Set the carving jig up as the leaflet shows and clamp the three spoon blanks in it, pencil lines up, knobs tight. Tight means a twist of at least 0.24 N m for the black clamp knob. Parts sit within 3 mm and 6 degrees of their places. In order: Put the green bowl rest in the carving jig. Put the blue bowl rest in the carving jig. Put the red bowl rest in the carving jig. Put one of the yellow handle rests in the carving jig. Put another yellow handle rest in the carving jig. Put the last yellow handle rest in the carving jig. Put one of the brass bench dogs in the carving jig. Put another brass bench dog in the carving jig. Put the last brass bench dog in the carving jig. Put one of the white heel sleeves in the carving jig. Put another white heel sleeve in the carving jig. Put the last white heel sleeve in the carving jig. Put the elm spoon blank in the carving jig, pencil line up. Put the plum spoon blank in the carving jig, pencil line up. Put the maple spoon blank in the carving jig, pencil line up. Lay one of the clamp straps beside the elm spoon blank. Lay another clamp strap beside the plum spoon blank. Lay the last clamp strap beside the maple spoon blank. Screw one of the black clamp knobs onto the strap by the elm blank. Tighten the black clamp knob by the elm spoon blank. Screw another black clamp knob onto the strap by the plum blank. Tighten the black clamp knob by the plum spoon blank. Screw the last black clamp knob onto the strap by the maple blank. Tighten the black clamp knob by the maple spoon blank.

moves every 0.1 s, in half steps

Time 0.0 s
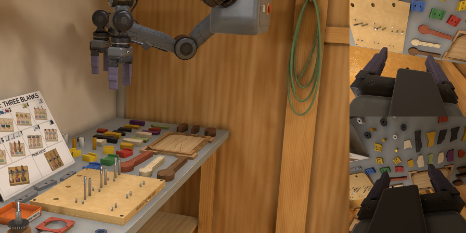C512 R427566768500600500532500595094e512538784 L458564667500600500532500595094e485457609

hold
B500503505
B500512518
B500524536
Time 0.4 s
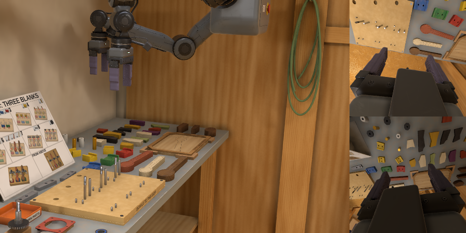C512 R425566761500600500529500596094e510538781 L459564660500600500529500596094e487457606

B499535551
B498541560
B498543563
B498541561
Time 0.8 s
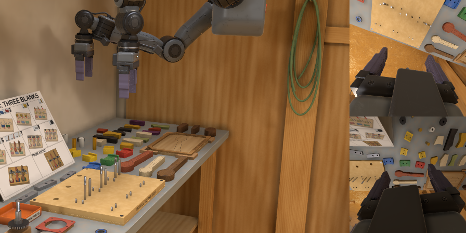C512 R417566717500600500511500599094e498538755 L469564624500600500511500599094e506457578

B499535552
B499526539
B500514522
B501506511
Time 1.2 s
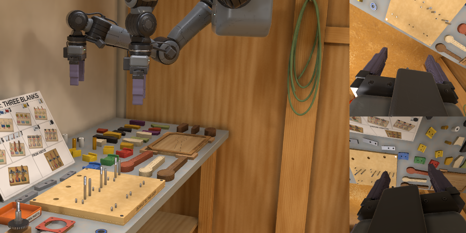C512 R417566692500600500500500600094e492538735 L478564606500600500500500600094e522458561

B503509515
B506519531
B509530547
B511538558
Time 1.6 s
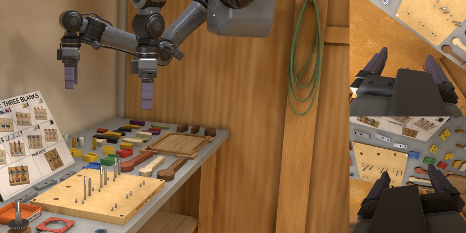C512 R415566668500600500490500599094e487538721 L485564589500600500490500599094e532457551

B512542564
B512541563
B510535555
B508527542
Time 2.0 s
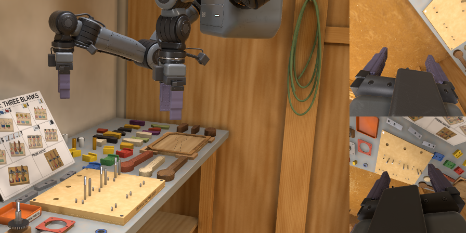C512 R419566626500600500472500596094e480538691 L502564560500600500472500596094e556457531

B505516526
B503507511
B505506512
B510514527
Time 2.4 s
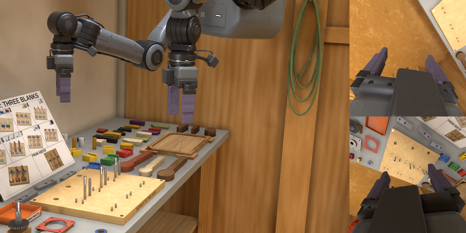C512 R421566615500600500467500594094e478538681 L507564554500600500467500594094e564457526

B517524545
B522531557
B524535563
B523535562
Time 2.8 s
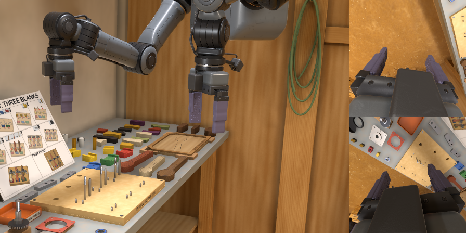C512 R428566576500600500451500587094e474538654 L525564531500600500451500587094e583457515

B521531556
B517524545
B512515530
B505506512
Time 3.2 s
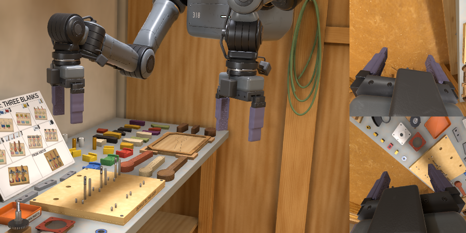C512 R438566550500600500441500581094e473538630 L538564517500600500441500581094e601458508

hold
hold
hold
hold
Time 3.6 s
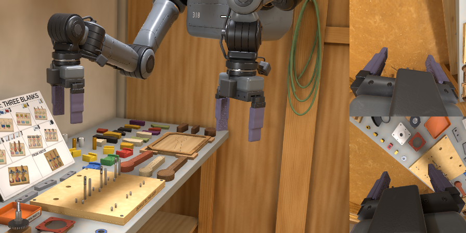C512 R437566552500600500441500581094e473538630 L538564518500600500441500581094e601457508

hold
R498500500
R492500500499500504500
R481498502498502510500
R468498506497502516500
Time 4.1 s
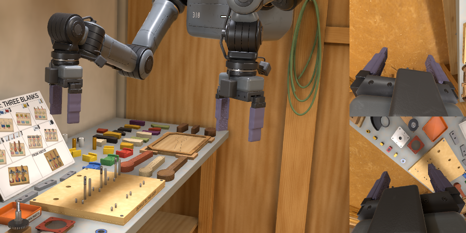C512 R434566552495600499442498581094e472538631 L538564518500600500441500581094e601457508

R456498506494502521500
R446494508491504525500
R439492509490502531500
R435488510489500535500
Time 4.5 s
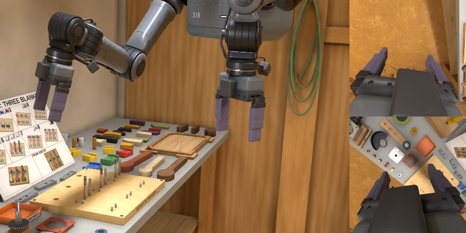C512 R422564554474596493444491582094e466540637 L538564518500600500441500581094e601457508

R437486510487498536500
R441484509484496538500
R449486510482492539500
R459488512483486537500
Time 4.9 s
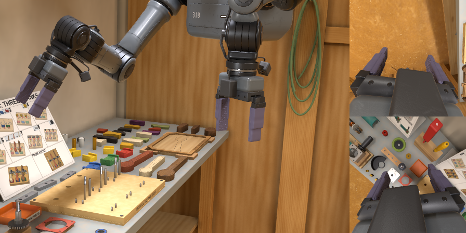C512 R410561556448583480444485581094e457542649 L538564518500600500441500581094e601457508

R470494517484482531500e456504577
R482502521486478528500e451496584
R489512535491472527500e444490597
R499524549496470520500e453484597
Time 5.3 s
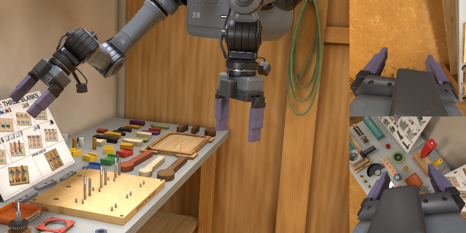C512 R406562562437569464434478572094e446541667 L538564518500600500441500581094e601457508

R508532553500470512500e459478594
R518546565505470505500e463472595
R529558579510470500500e467468595
R539566593513472494500e473464595
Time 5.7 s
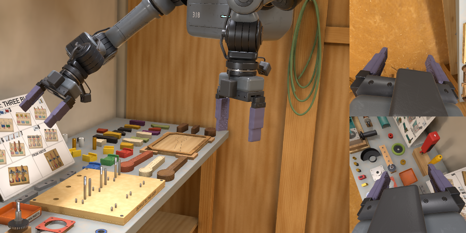C512 R412573577444569454421472554094e438535688 L538564518500600500441500581094e601457508

R544572608518474489500e478458593
R550574622521478484500e484454591
R556572633524482480500e489450588
R560568644527484477500e494448582
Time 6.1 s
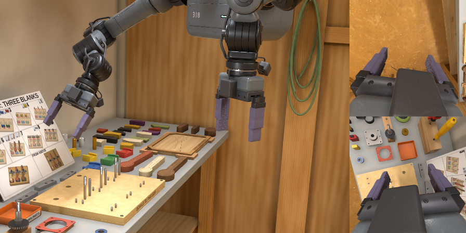C512 R424588605461582458410476536094e434525708 L538564518500600500441500581094e601457508

R558558650527488475500e499446577
R560548652528494473500e505448570
R560540650530498473500e506450562
R560530642529500475500e508452554
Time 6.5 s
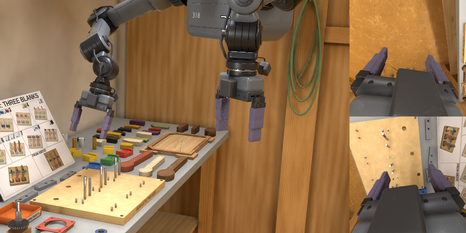C512 R436597634478594473405486529094e435513725 L538564518500600500441500581094e601458508

R556518631527502477500e511456549
R552510620525504478500e512460543
R547504605522504482500e512464535
R540498587519504485500e511472529
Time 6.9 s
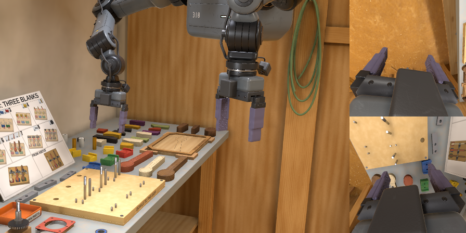C512 R449600663494599492405497530094e438504735 L538564518500600500441500581094e601457508

R533496570515504487500e511478518
R525498552512504490500e506484513
R514498531507502495500
R508500514
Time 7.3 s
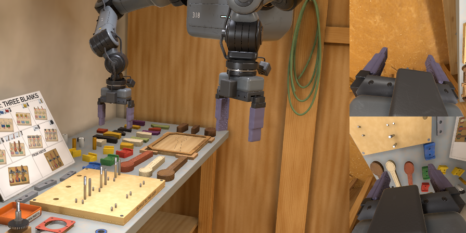C512 R453599672500600499405500532094e439500739 L538564518500600500441500581094e601457508

R501500504502500498500
hold
hold
hold
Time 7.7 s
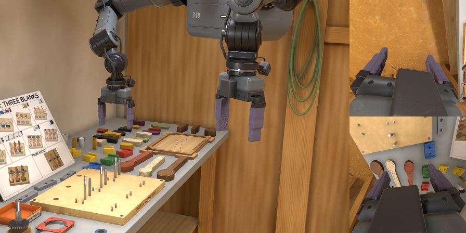C512 R454599673500600500405500532094e439500739 L538564518500600500441500581094e601457508

R495510515
R491524535500500502466
R487536557
R482544570
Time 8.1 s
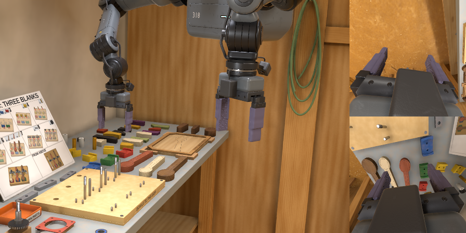C512 R451605682500600500405500532084e442496743 L538564518500600500441500581094e601457508

R478548581
R479550588
R479554588
R480560584
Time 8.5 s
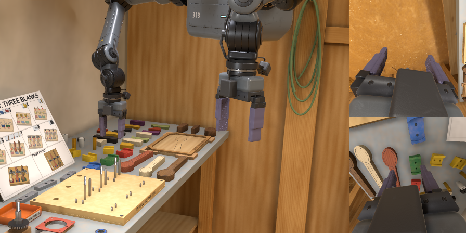C512 R446617700500600500405500532060e447490749 L538564518500600500441500581094e601457508

R483562568500502500500
R488560551
R493548525
R498534508
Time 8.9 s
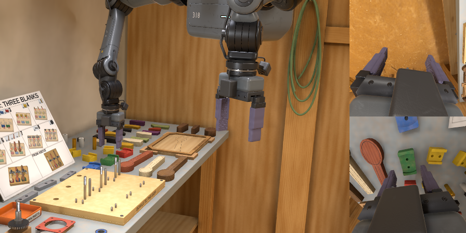C512 R444629709500600500405500532060e448493749 L538564518500600500441500581094e601457508

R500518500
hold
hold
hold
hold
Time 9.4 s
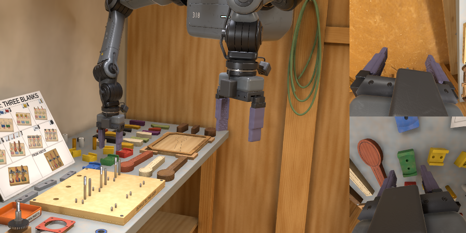C512 R444630709500600500405500533060e447495748 L538564518500600500441500581094e601457508

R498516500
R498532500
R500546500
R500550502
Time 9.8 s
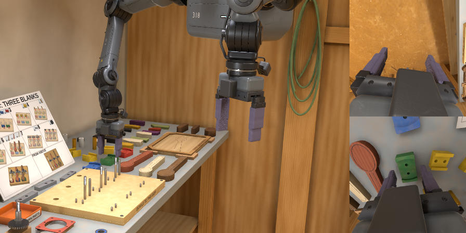C512 R444638710500600500405500532060e447500746 L538564518500600500441500581094e601457508

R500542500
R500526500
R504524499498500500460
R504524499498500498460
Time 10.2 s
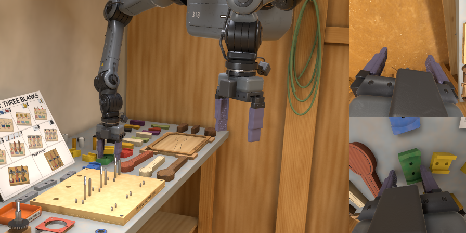C512 R443640710497600501406497533059e447504745 L538564518500600500441500581094e601457508

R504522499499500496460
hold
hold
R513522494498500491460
